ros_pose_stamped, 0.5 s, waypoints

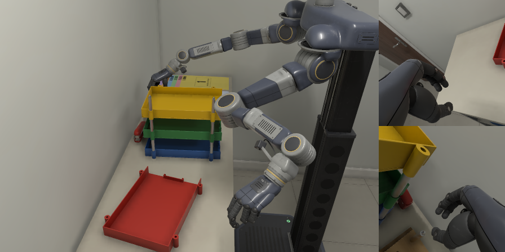R 704 -281 159, 18 8 -98, 88 43 20, 24, tips 15 27 124, 23 66 125, 6 66 125, -10 40 66, -21 39 59. L 304 598 222, 14 10 -99, -81 -57 -17, 28, tips 15 -25 125, 24 -68 126, 7 -69 125, -10 -41 66, -22 -39 60. Base. Camera 383 1202 868, 9 -85 -52, -99 -10 0
right_pose: {position: {x: 0.7036, y: -0.2812, z: 0.1587}, orientation: {x: 0.527, y: 0.844, z: 0.084, w: 0.055}}
right_gripper: {position: 0.0238}
right_thumb: {thumb_x: 0.0147, thumb_y: 0.0272, thumb_z: 0.1239}
right_index: {index_x: 0.0233, index_y: 0.0659, index_z: 0.1250}
right_middle: {middle_x: 0.0058, middle_y: 0.0661, middle_z: 0.1250}
right_ring: {ring_x: -0.0098, ring_y: 0.0404, ring_z: 0.0659}
right_little: {little_x: -0.0210, little_y: 0.0389, little_z: 0.0594}
left_pose: {position: {x: 0.3040, y: 0.5984, z: 0.2216}, orientation: {x: -0.884, y: 0.460, z: -0.039, w: 0.077}}
left_gripper: {position: 0.0280}
left_thumb: {thumb_x: 0.0151, thumb_y: -0.0255, thumb_z: 0.1246}
left_index: {index_x: 0.0241, index_y: -0.0683, index_z: 0.1257}
left_middle: {middle_x: 0.0068, middle_y: -0.0685, middle_z: 0.1254}
left_ring: {ring_x: -0.0102, ring_y: -0.0407, ring_z: 0.0658}
left_little: {little_x: -0.0217, little_y: -0.0387, little_z: 0.0597}
base: {forward: 0.0000, left: 0.0000, turn_left: 0.000}

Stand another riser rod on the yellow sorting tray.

right_pose: {position: {x: 0.7084, y: -0.2862, z: 0.1010}, orientation: {x: 0.558, y: 0.824, z: 0.084, w: 0.058}}
right_gripper: {position: 0.0235}
right_thumb: {thumb_x: 0.0146, thumb_y: 0.0270, thumb_z: 0.1239}
right_index: {index_x: 0.0233, index_y: 0.0660, index_z: 0.1250}
right_middle: {middle_x: 0.0058, middle_y: 0.0664, middle_z: 0.1250}
right_ring: {ring_x: -0.0098, ring_y: 0.0404, ring_z: 0.0657}
right_little: {little_x: -0.0207, little_y: 0.0390, little_z: 0.0594}
left_pose: {position: {x: 0.3040, y: 0.5983, z: 0.2217}, orientation: {x: -0.884, y: 0.460, z: -0.039, w: 0.077}}
left_gripper: {position: 0.0274}
left_thumb: {thumb_x: 0.0152, thumb_y: -0.0259, thumb_z: 0.1245}
left_index: {index_x: 0.0241, index_y: -0.0677, index_z: 0.1257}
left_middle: {middle_x: 0.0068, middle_y: -0.0686, middle_z: 0.1254}
left_ring: {ring_x: -0.0102, ring_y: -0.0408, ring_z: 0.0658}
left_little: {little_x: -0.0214, little_y: -0.0386, little_z: 0.0597}
base: {forward: -0.0002, left: 0.0000, turn_left: 0.000}
